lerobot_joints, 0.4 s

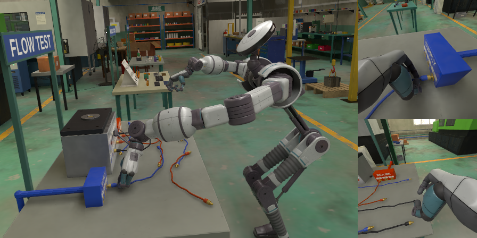R joints 143 100 -98 132 -105 55 -107, 600 -405 200, 23 50 -84, 91 -42 0, 10, tips 24 37 133, 26 80 135, 9 54 93. L joints 125 54 -104 74 -125 76 -44, 920 569 5, 43 -5 -90, 12 -99 11, 0, tips 25 -46 134, 28 -65 136, 9 -56 79. Torso joints 311. Base. Camera 756 1872 667, -7 -96 -28, -99 9 -5
{"right_j1.pos": 142.9, "right_j2.pos": 99.5, "right_j3.pos": -97.9, "right_j4.pos": 131.9, "right_j5.pos": -104.7, "right_j6.pos": 55.1, "right_j7.pos": -106.5, "right_grip.pos": 8, "right_thumb_x.pos": 24.2, "right_thumb_y.pos": 37.0, "right_thumb_z.pos": 133.4, "right_index_x.pos": 26.0, "right_index_y.pos": 79.6, "right_index_z.pos": 135.2, "right_middle_x.pos": 8.8, "right_middle_y.pos": 54.4, "right_middle_z.pos": 93.5, "left_j1.pos": 124.9, "left_j2.pos": 53.6, "left_j3.pos": -104.1, "left_j4.pos": 74.1, "left_j5.pos": -124.9, "left_j6.pos": 76.0, "left_j7.pos": -43.7, "left_grip.pos": 0, "left_thumb_x.pos": 24.7, "left_thumb_y.pos": -46.1, "left_thumb_z.pos": 133.7, "left_index_x.pos": 28.0, "left_index_y.pos": -64.8, "left_index_z.pos": 135.7, "left_middle_x.pos": 8.9, "left_middle_y.pos": -56.3, "left_middle_z.pos": 78.6, "t1.pos": 311.3, "forward.pos": 0.0, "left.pos": 0.0, "turn_left.pos": 0.0}

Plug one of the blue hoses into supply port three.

{"right_j1.pos": 142.9, "right_j2.pos": 99.5, "right_j3.pos": -97.9, "right_j4.pos": 131.8, "right_j5.pos": -104.8, "right_j6.pos": 55.1, "right_j7.pos": -106.5, "right_grip.pos": 9, "right_thumb_x.pos": 24.3, "right_thumb_y.pos": 36.8, "right_thumb_z.pos": 132.8, "right_index_x.pos": 25.8, "right_index_y.pos": 79.4, "right_index_z.pos": 135.2, "right_middle_x.pos": 8.8, "right_middle_y.pos": 54.7, "right_middle_z.pos": 94.1, "left_j1.pos": 124.4, "left_j2.pos": 52.9, "left_j3.pos": -104.1, "left_j4.pos": 72.8, "left_j5.pos": -124.8, "left_j6.pos": 75.4, "left_j7.pos": -43.9, "left_grip.pos": 0, "left_thumb_x.pos": 26.7, "left_thumb_y.pos": -62.7, "left_thumb_z.pos": 124.8, "left_index_x.pos": 31.2, "left_index_y.pos": -48.9, "left_index_z.pos": 125.0, "left_middle_x.pos": 8.9, "left_middle_y.pos": -56.2, "left_middle_z.pos": 78.7, "t1.pos": 311.3, "forward.pos": 0.0, "left.pos": 0.0, "turn_left.pos": 0.0}
